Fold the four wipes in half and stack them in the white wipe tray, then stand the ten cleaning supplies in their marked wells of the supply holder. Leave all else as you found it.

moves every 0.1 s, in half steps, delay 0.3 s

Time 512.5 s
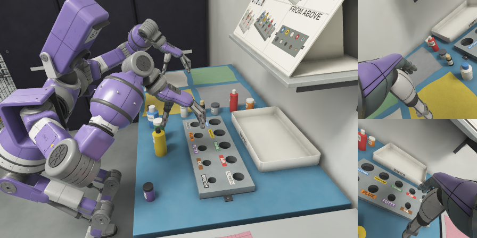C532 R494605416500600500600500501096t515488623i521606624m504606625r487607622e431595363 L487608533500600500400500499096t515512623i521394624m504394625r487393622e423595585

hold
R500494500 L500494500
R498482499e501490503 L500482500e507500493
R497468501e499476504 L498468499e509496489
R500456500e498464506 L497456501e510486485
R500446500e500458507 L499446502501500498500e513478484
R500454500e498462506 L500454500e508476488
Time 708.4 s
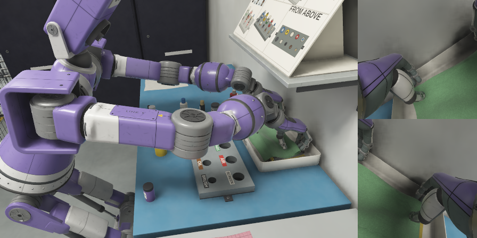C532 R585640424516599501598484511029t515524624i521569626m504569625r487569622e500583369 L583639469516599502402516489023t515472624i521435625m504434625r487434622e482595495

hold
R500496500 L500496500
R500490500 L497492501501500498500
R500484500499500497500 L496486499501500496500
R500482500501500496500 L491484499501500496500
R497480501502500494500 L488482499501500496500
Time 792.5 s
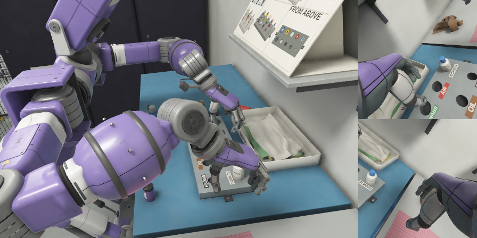C532 R522604349500600500599500516062t515508624i521586625m504585625r488586622e434567306 L528614421500600500409501542044t515482624i523424626m507424625r490460566e484573504

L486502582
L487502580502498501500
L487502578
L486502579500498500500
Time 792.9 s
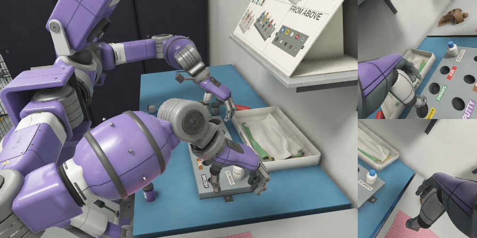C532 R522604349500600500599500516062t515508624i521586625m504585625r488586622e434567306 L524615440500600500408500540044t515482624i523424626m507424625r490460566e477574520

L486504579
L487504580
L489504579502498501500e440494551
L489506579e441490545
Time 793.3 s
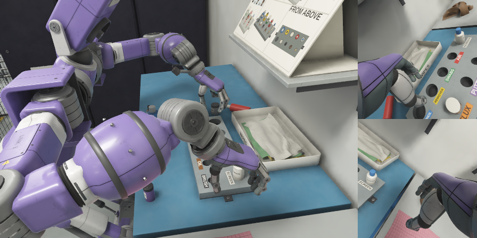C532 R522604349500600500599500516062t515508624i521586625m504585625r488586622e434567306 L521615457501600500408501539044t515482624i523424626m507424625r490460566e467574533

L490506577
L491506575
L490508577500498500500
L491516578
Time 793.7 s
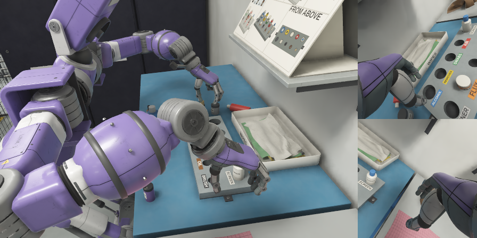C532 R522604349500600500599500516062t515508624i521586625m504585625r488586622e434567306 L519616472500600500407500538044t515482624i523424626m507424625r490460566e454574544

L492524577
L492534574
L493540558
L495540537
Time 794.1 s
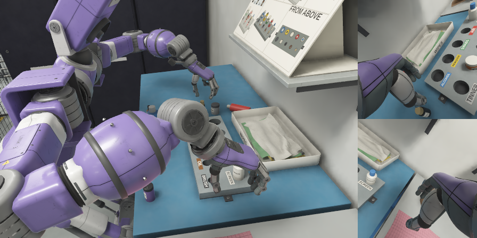C532 R522604349500600500599500516062t515508624i521586625m504585625r488586622e434567306 L516619490501600500407500537044t515482624i523424626m507424625r490460566e441574551

L497536519
L499534509
L502530501
L501526498
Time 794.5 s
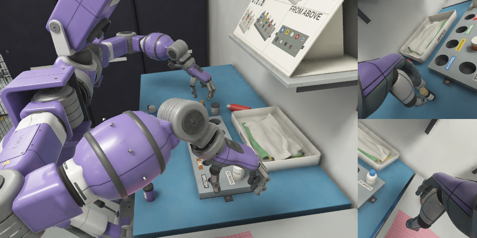C532 R522604349500600500599500516062t515508624i521586625m504585625r487586622e434567306 L515627501500600500407500537044t515482624i523424626m507424625r490460566e432575554

L498520499
L500512500e503494499
Le503494499
hold
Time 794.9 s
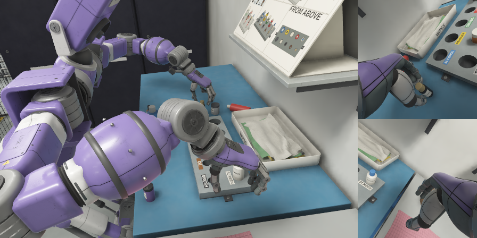C532 R522604349500600500599500516062t515508624i521586625m504585625r488586622e435567306 L515633502500600500407500537044t515482624i523424626m507424625r490460566e431577554

hold
hold
Lt500494500i500506500m500505500
L501500498499502502500
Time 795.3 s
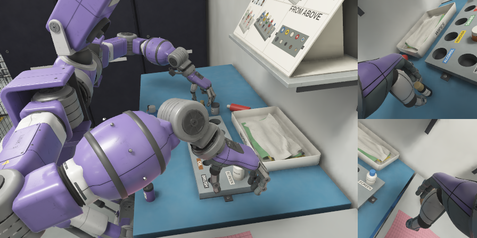C532 R522604349500600500599500516062t515508624i521586625m504585625r488586622e435567306 L515634502500600500407500537044t515482624i523424626m507424625r490460566e432577554

Lt500494500i500506500m500505500
L503500499500500500500t500495500i500506500m500505500
Lt500496500i500506500m500505500
Lt500496500i500506500m500505500
L499500502t500496500i500506500m500505500
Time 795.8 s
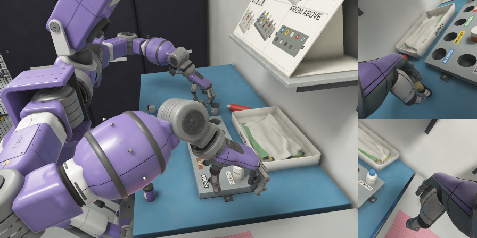C532 R522604349500600500599500516062t515508624i521586625m504585625r488586622e435567306 L515634501500600500407500538032t515476624i523430626m507429625r490460566e432577554

Lt500495500i500506500m500505500
Lt500495500i500506500m500505500
Lt500495500i500507500m500505500
Lt501500500i500502500m500505500
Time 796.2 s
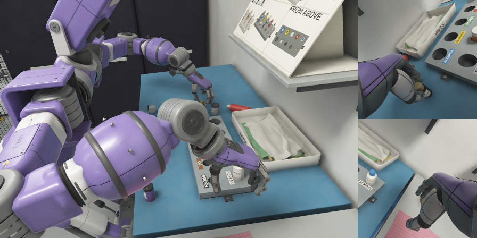C532 R522604349500600500599500516062t515508624i521586625m504585625r488586622e435567306 L515634501500600500407500537021t515472625i523437626m507435625r490460566e432577554

Li500501499m500505500
Lm500505500
Lt500499500m500506500
Lt500493498i499504499m500501499
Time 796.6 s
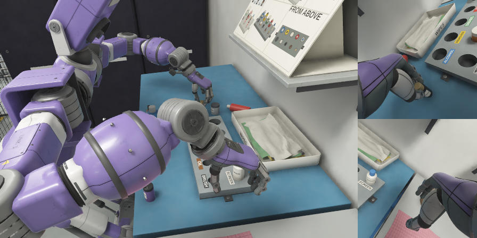C532 R522604349500600500599500516062t515508624i521586625m504585625r488586622e435567306 L515634501500600500407500537014t515470625i524441627m507441625r490460566e432577554

L500498500t500489498i499506499m499502498r500500497
L500494500t500490498i499504499m499501498
L500486500i499505499m499503498r500500497
L501478498t501491498i499507498m500504498r500500497
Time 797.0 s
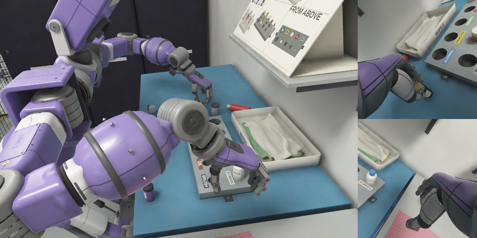C532 R522604349500600500599500516062t515508624i521586625m504585625r488586622e435567306 L515634501500600500407500537013t515470625i524442625m507443626r490460566e432577554

L501472498497500501500t501491497r500500497
L501470496t501490497
L499468490r500500497
L500464478i498507497m500504498
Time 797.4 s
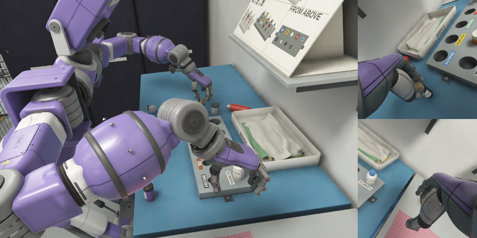C532 R522604349500600500599500516062t515508624i521586625m504585625r488586622e435567306 L515630501500600500407500537011t515468625i524442626m506443625r490460562e432576554

L500462460t502490497r500499497
L499460444
L498464434
L499474430t502489497r500499499
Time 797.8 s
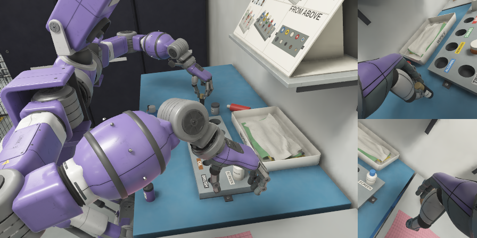C532 R522604349500600500599500516062t515508624i521586625m504585625r488586622e435567306 L515623498500600499407500537011t514468624i524442626m506443625r490460558e433574554

L498484427e552494477
L499490430t502488497i499508497m500505498r500499499
L498494427500502500500r500499499
L498496427
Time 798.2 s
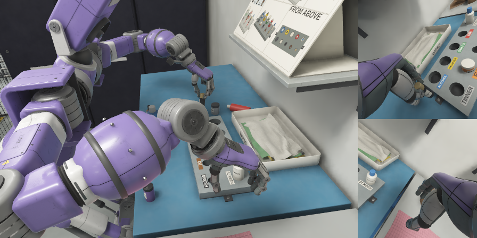C532 R522604349500600500599500516062t515508624i521586625m504585625r488586622e435567306 L515617484500600499407500537011t515468624i524442626m506443625r490458557e441574551

L498496427500502500500
L496496426500502500500
L495498425500504500500e555496457
L496498426500504500500
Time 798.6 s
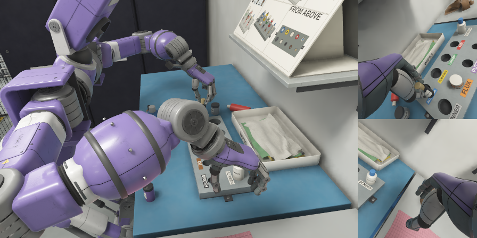C532 R522604349500600500599500516062t515508624i521586625m504585625r488586622e434567306 L515615468499600499408500538010t515468624i525443625m507444625r490457556e453574545

L498498424500504500500
L498498424
L498500424500502500500
L498500427500502500500
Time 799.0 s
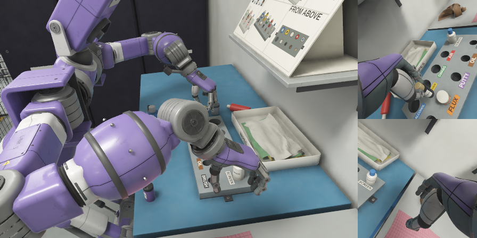C532 R522604349500600500599500516062t515508624i521586625m504585625r488586622e435568306 L514615455499600499408500540010t515468624i525443625m507444625r490457556e465574535

L498500424498504499500e540496436
L497500421e539494430
L498500420e535498432
L498504420500502500500e534498424
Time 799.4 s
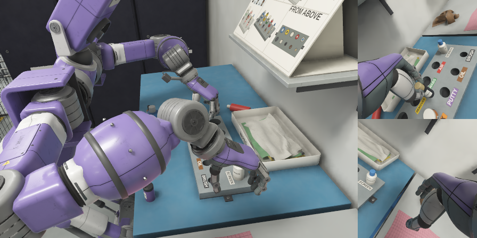C532 R522604349500600500599500516062t515508624i521586625m504585625r488586622e435568306 L513615436499600499409499542010t515468624i525443625m507444625r490457556e475575523

L498504420
L498504420500502500500
L498504424498502499500
L500506428498502499500
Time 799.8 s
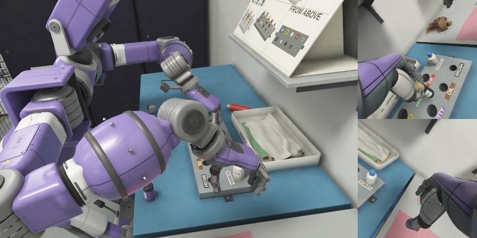C532 R522604349500600500599500516062t515508624i521586625m504585625r488586622e435567306 L513615421499600499410499543010t515468624i525443625m507444625r490457556e483574508

L500508435
L500508442
L502508453i497509497e504496455
L502508461500502500500
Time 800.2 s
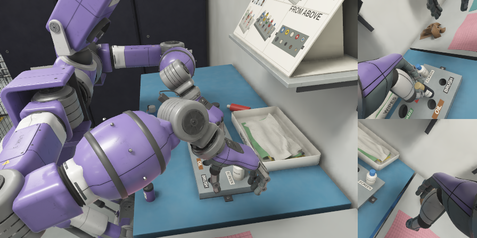C532 R522604349500600500599500516062t515508624i521586625m504585625r488586622e435567306 L513616403499600499411500545010t515468624i525443625m507444625r490457556e487575492

L503514471
L502522479
L503524485
L502522489
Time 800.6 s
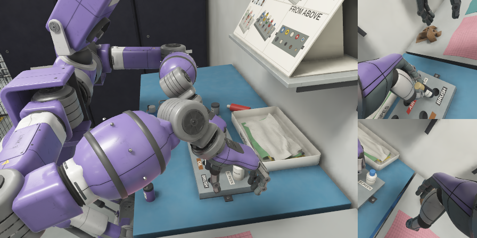C532 R522604349500600500599500516062t515508624i521586625m504585625r488586622e435567306 L513618394499600499411499545011t515468624i524442626m507444625r490457556e488575482

L500516493
L501510496
hold
hold
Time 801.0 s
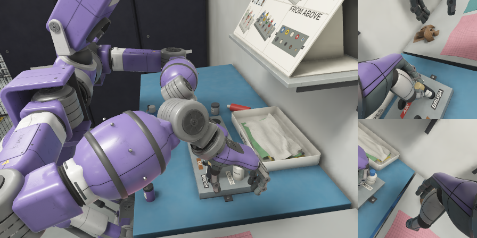C532 R522604349500600500599500516062t515508624i521586625m504585625r488586622e435567306 L514623390499600499411499546011t515469625i524442626m507444625r490457556e488577478

hold
L500502500501500498500
L499504502503498492500
L499504502504498491500
L499506502506500492500
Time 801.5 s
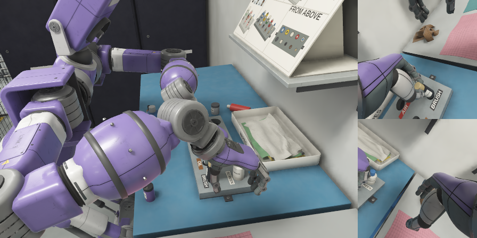C532 R522604349500600500599500516062t515508624i521586625m504585625r488586622e434567306 L514624390499600499411500545011t515469625i524442626m507444625r490457556e488578478

L500508500503500495500
L500508500502500497500
L498510499
L498510499
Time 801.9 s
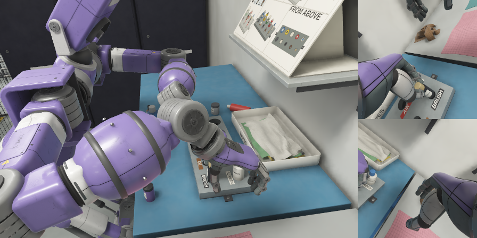C532 R522604349500600500599500516062t515508624i521586625m504585625r488586622e434567306 L514625390504600502411503545011t515469625i524442626m507444625r490457556e488578477

L500510500
L500510500
L500512500
L500512500
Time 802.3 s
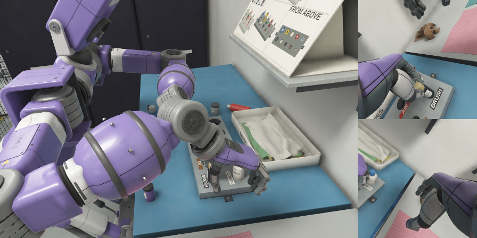C532 R522604349500600500599500516062t515508624i521586625m504585625r488586622e434567306 L514627390506600503411504545011t515469625i524442626m507444625r490457556e488579476

L500510500
L500510500
L500512500
L500512500
